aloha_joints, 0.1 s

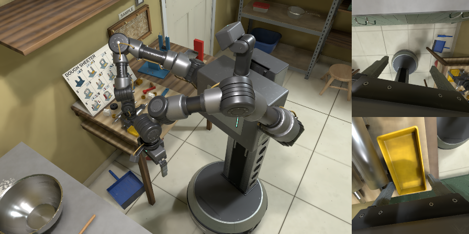R joints -55 129 18 125 -43 -5 132, 380 -425 29, 0 0 -100, -26 96 0, 88. L joints 142 -9 -136 83 -38 57 -172, 528 7 328, 0 0 -100, 0 -100 0, 110. Torso joints 688. Base. Camera 814 533 1213, -42 -54 -73, -76 65 -5
[2.484, -0.154, -2.373, 1.455, -0.666, 0.992, -3.007, 1.00, -0.965, 2.243, 0.310, 2.180, -0.746, -0.081, 2.309, 0.80, 0.688, 0.000, 0.000, 0.000]

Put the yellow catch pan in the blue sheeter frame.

[2.483, -0.155, -2.373, 1.454, -0.666, 0.992, -3.007, 1.00, -0.966, 2.243, 0.309, 2.177, -0.745, -0.080, 2.307, 0.43, 0.688, 0.000, 0.000, 0.000]
